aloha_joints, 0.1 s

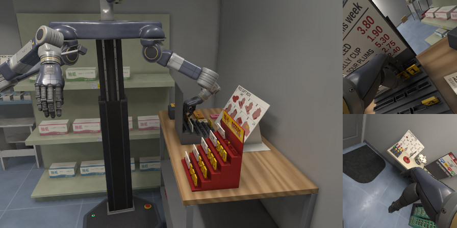R joints 44 80 -60 101 56 -96 44, 532 -191 415, 0 0 -100, 100 0 0, 96, tips 15 -12 123, 21 106 124, 4 106 125, -13 107 122, -28 104 102. L joints 66 64 108 70 -112 -94 127, -63 442 108, -3 -22 -97, 11 97 -23, 12, tips 15 -34 124, 24 -60 125, 6 -61 125, -10 -40 65, -22 -40 59. Torso joints 707. Base. Camera 1415 -47 700, -91 24 -35, 25 97 1
[1.159, 1.117, 1.884, 1.220, -1.958, -1.638, 2.208, 0.12, 0.015, -0.034, 0.124, 0.024, -0.060, 0.125, 0.006, -0.061, 0.125, -0.010, -0.040, 0.065, -0.022, -0.040, 0.059, 0.760, 1.395, -1.045, 1.767, 0.975, -1.681, 0.765, 1.00, 0.015, -0.012, 0.123, 0.021, 0.106, 0.124, 0.004, 0.106, 0.125, -0.013, 0.107, 0.122, -0.028, 0.104, 0.102, 0.707, 0.000, 0.000, 0.000]

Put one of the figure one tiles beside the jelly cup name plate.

[1.159, 1.118, 1.883, 1.222, -1.957, -1.637, 2.206, 0.12, 0.015, -0.035, 0.123, 0.023, -0.059, 0.124, 0.006, -0.060, 0.125, -0.010, -0.040, 0.065, -0.021, -0.039, 0.059, 0.760, 1.395, -1.045, 1.767, 0.975, -1.681, 0.765, 1.00, 0.015, -0.012, 0.123, 0.021, 0.106, 0.124, 0.004, 0.106, 0.125, -0.013, 0.107, 0.122, -0.028, 0.104, 0.102, 0.707, 0.000, 0.000, 0.000]
